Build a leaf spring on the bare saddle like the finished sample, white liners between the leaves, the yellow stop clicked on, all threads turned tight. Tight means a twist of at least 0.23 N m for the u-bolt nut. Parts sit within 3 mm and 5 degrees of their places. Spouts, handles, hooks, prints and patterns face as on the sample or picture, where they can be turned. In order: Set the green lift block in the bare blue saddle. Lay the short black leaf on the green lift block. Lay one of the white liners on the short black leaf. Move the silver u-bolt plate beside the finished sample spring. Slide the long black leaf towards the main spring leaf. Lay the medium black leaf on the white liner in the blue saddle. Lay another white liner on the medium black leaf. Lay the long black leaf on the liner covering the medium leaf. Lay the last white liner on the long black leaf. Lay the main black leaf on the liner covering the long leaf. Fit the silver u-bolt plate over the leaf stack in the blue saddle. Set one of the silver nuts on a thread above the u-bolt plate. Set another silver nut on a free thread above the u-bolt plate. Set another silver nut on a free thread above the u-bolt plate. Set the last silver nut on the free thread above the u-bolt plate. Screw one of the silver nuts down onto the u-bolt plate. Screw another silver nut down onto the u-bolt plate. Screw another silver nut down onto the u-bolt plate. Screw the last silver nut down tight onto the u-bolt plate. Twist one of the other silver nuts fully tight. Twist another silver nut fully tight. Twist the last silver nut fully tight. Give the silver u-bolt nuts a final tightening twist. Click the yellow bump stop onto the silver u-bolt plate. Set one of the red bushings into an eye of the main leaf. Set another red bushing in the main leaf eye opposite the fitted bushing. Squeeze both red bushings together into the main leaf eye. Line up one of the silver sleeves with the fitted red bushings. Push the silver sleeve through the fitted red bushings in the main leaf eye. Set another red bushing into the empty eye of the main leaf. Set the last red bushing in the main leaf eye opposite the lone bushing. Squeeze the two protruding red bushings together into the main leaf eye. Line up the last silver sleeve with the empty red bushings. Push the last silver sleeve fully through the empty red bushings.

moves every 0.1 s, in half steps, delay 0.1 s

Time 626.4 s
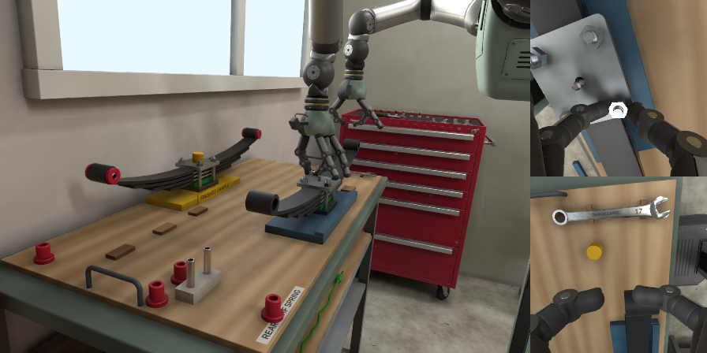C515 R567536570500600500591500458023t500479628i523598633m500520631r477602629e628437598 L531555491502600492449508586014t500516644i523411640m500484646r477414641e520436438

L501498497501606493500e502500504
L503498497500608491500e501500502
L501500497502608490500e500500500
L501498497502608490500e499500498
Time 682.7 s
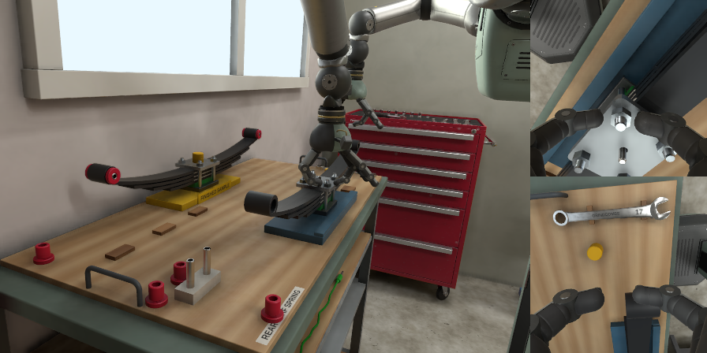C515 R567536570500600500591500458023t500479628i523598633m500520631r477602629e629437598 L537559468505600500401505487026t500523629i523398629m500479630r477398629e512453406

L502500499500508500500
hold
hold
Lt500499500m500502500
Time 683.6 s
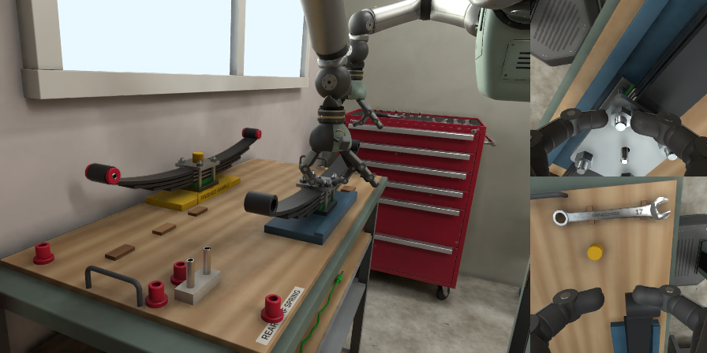C515 R567536570500600500591500458023t500479628i523598633m500520631r477602629e629437598 L536559468505600500401505490017t500519629i523398629m500484630r477397629e512453406

Lm500505500
Lt500497498i500501501m500506497r500501501
Lt500488493i500504504m500517488r500505504
Lt500480488i500506505m500526478r500506505
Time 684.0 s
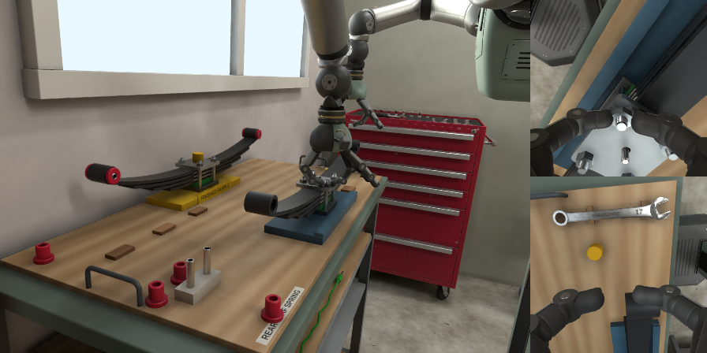C515 R567536570500600500591500458023t500479628i523598633m500520631r477602629e629437598 L537559468505600500401505490013t500519628i523398629m500488630r477398629e512453406

L499498498500502500500t500479487i500506505m500528476r500506505
L501498497500512500500t500478486i500506505m500530475r500506505
L501500497500524500500i500506505r500506505
L501500497500528500500i500507505m500531474r500507505
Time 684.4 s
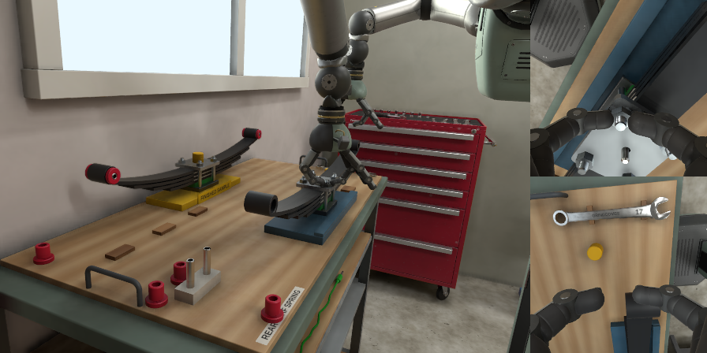C515 R567536570500600500591500458023t500479628i523598633m500520631r477602629e629437598 L536559468505600500400505496011t500517628i523404635m500488630r477405635e512453407

L501500497500528500500r500507504e500490509
L501500497500518500500
Li500504502r500505503
Li500505503m500532473r500507504
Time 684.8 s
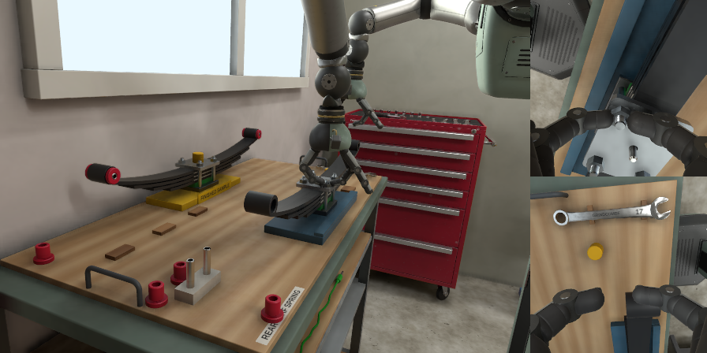C515 R567536570500600500591500458023t500479628i523598633m500520631r477602629e628436598 L536559468504600499401505511011t500517629i523411640m500488631r477413640e512451408

hold
L501500497500504500500i500505503
L501500497500514500500
L501500497500524500500
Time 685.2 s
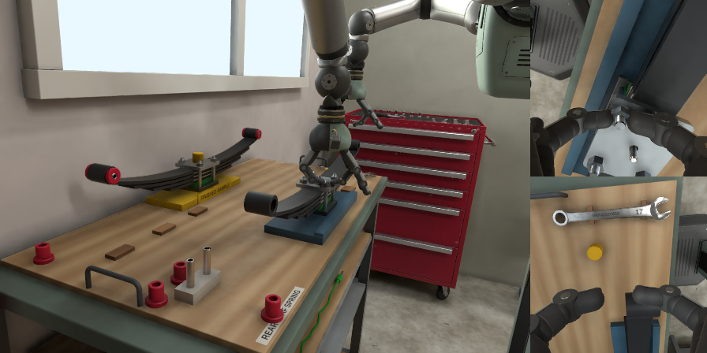C515 R567536570500600500591500458023t500479628i523598633m500520631r477602629e628436598 L536559468504600499401505513011t500517629i523416643m500488631r477419644e512451408

L501500497500526500500
L501500497500528500500
L501500497500530500500
L501500497500526500500
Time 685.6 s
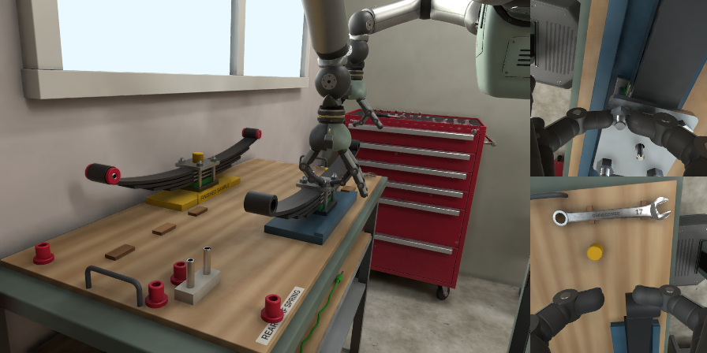C515 R567536570500600500591500458023t500479628i523598633m500520631r477602629e628436598 L536559468504600498405504532011t500517629i523418644m500488631r477419644e512451409

L503500497500516500500
hold
hold
L504500498499512498500
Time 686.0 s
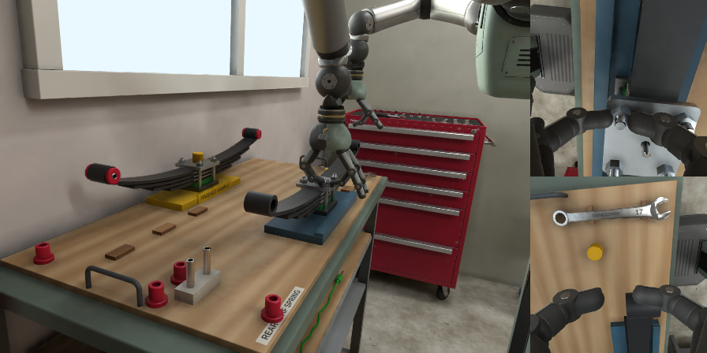C515 R567536570500600500591500458023t500479628i523598633m500520631r477602629e628436598 L536559468504600498408504540012t500517629i523418644m500488631r477419644e512450409

L504500498499522498500
L504500498500526500500
L504502498500524500500
L503502497500516500500
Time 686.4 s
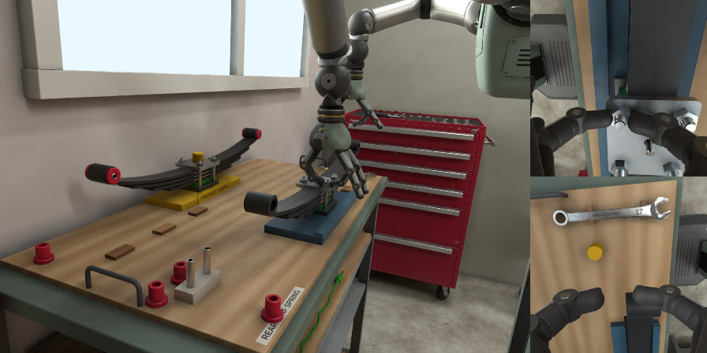C515 R567536570500600500591500458023t500479628i523598633m500520631r477602629e628436598 L536559468504600497415505552012t500517629i523418644m500487631r477419644e512450410

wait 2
Lt500483489m500527480r500501500
Lt500494497m500511495
Lt500501500m500501500r500499500
Lm500499500r500499500
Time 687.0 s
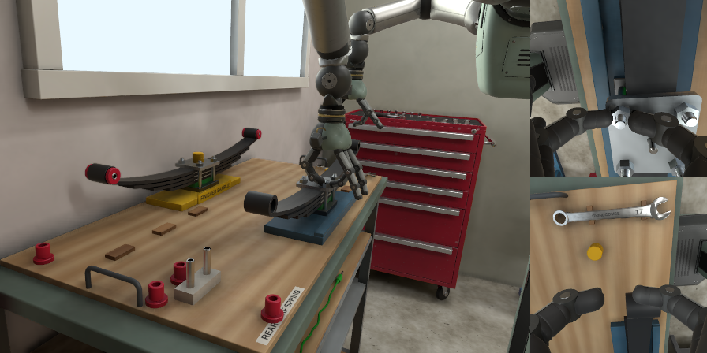C515 R567536570500600500591500458023t500479628i523598633m500520631r477602629e628436598 L536559468504600497417505555013t500518629i523418644m500488631r477420644e512450410

Lt500501500
L502500499t500501500m500499500
Lt500503500m500497500
Lt500506500i500493496m500492499r500493496
Lt500507500i500488493r500488493
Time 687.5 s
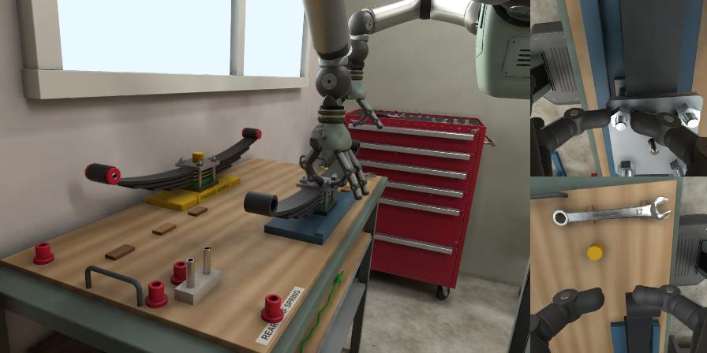C515 R567536570500600500591500458023t500479628i523598633m500520631r477602629e628436598 L536559468504600497417505556018t500520629i523418644m500485632r477419644e512450410

Li500485490m500496499r500484489
Li500487491r500486490
Lt500502500i500491492r500492493
L499496498i500496496r500494495
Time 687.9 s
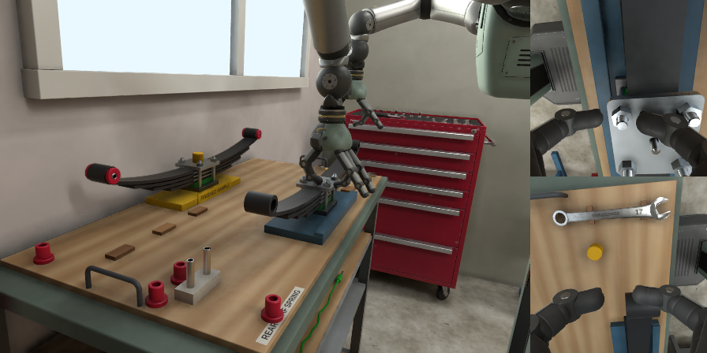C515 R567536570500600500591500458023t500479628i523598633m500520631r477602629e628436598 L537559468504600497417505556028t500525628i523402634m500479631r477402633e512450410

L500476500t500501501i500496496
L502456504502496499500i500498498e505468497
L509460516502482499500t500498501i500495495r500499499
L518474529500464500500t500497500
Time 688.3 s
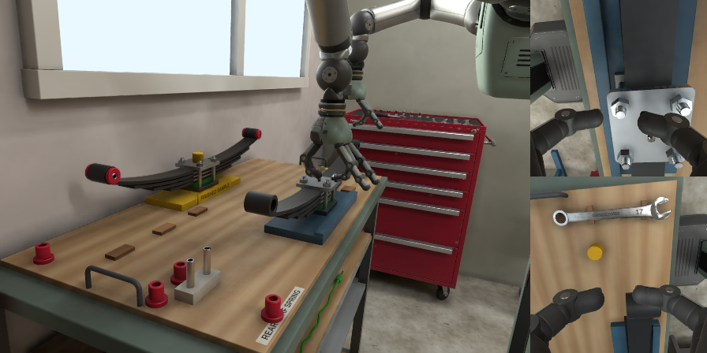C515 R566536570500600500591500458023t500479628i523598633m500520631r477602629e629437598 L537553469504600498416504554029t500526629i523403634m500479631r477398630e513445410

L522492543500450500500t500497500i500494495
L525506550500444500500
L523510545500450500500i500497497
L519508535500458500500i500498498
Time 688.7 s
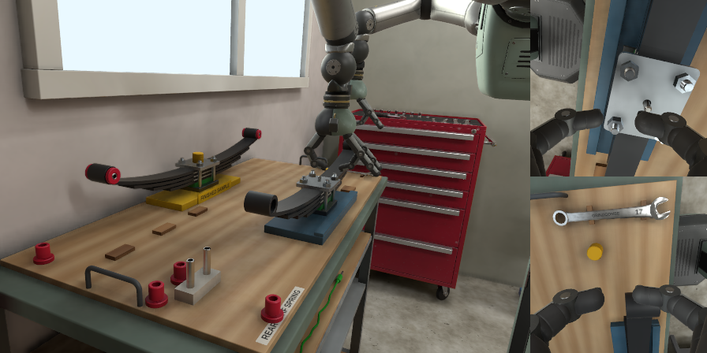C515 R567536570500600500591500458023t500479628i523598633m500520631r477602629e629436598 L541552479504600499402505519026t500523629i523399631m500479631r477398629e513448420

L512506521502472499500
L508502512502482499500
Li500499499
hold
